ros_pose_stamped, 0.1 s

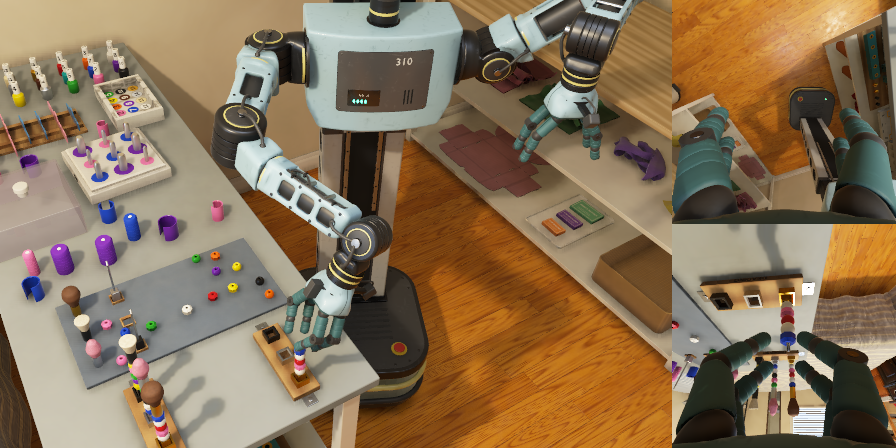R 605 -197 137, 19 -47 -86, 93 37 0, 26, tips 18 -21 131, 19 21 131, -19 21 131, -19 -20 131. L 386 278 361, 0 0 -100, 0 -100 0, 112, tips 19 66 131, 19 -66 131, -19 -66 131, -19 66 131. Base. Camera 1333 -246 1076, -73 10 -68, 10 99 4
right_pose: {position: {x: 0.6046, y: -0.1967, z: 0.1367}, orientation: {x: 0.542, y: 0.798, z: -0.149, w: 0.218}}
right_gripper: {position: 0.0258}
right_thumb: {thumb_x: 0.0183, thumb_y: -0.0209, thumb_z: 0.1307}
right_index: {index_x: 0.0186, index_y: 0.0211, index_z: 0.1313}
right_middle: {middle_x: -0.0186, middle_y: 0.0206, middle_z: 0.1309}
right_ring: {ring_x: -0.0186, ring_y: -0.0203, ring_z: 0.1307}
left_pose: {position: {x: 0.3858, y: 0.2778, z: 0.3608}, orientation: {x: 1.000, y: 0.001, z: -0.001, w: 0.001}}
left_gripper: {position: 0.1117}
left_thumb: {thumb_x: 0.0186, thumb_y: 0.0661, thumb_z: 0.1310}
left_index: {index_x: 0.0186, index_y: -0.0661, index_z: 0.1310}
left_middle: {middle_x: -0.0186, middle_y: -0.0661, middle_z: 0.1310}
left_ring: {ring_x: -0.0186, ring_y: 0.0661, ring_z: 0.1310}
base: {forward: 0.0000, left: 0.0000, turn_left: 0.000}

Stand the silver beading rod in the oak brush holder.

right_pose: {position: {x: 0.5647, y: -0.2119, z: 0.1434}, orientation: {x: 0.538, y: 0.798, z: -0.150, w: 0.224}}
right_thumb: {thumb_x: 0.0182, thumb_y: -0.0206, thumb_z: 0.1305}
right_index: {index_x: 0.0186, index_y: 0.0205, index_z: 0.1313}
right_middle: {middle_x: -0.0186, middle_y: 0.0212, middle_z: 0.1311}
right_ring: {ring_x: -0.0186, ring_y: -0.0203, ring_z: 0.1302}
left_pose: {position: {x: 0.3856, y: 0.2781, z: 0.3608}, orientation: {x: 1.000, y: 0.001, z: 0.000, w: 0.000}}
base: {forward: 0.0000, left: -0.0001, turn_left: 0.000}
